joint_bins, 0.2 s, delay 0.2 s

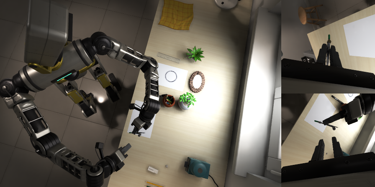R joints 82 -1 -47 52 -96 94 -137, 535 82 999, -9 58 -81, -10 80 59, 23. L joints 39 39 -23 106 -104 85 -131, 491 154 896, 29 -61 -74, -8 75 -66, 11. Torso joints 324. Camera 481 195 1803, -17 9 -98, 50 86 0

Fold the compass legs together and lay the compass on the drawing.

131 129 129 126 129 131 128 52 107 143 149 134 141 122 144 0 128
